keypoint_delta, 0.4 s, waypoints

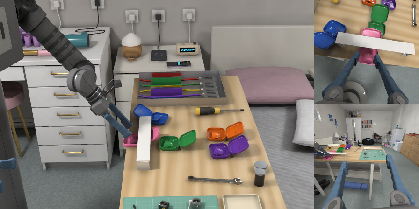R -438 748 1009, 100 7 5, 6 -17 -98, 124. L -135 863 1427, 60 80 -2, -2 0 -100, 47. Camera 1695, -1 47 88, 100 3 0

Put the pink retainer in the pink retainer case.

R500500500 L451428558514485490521485490
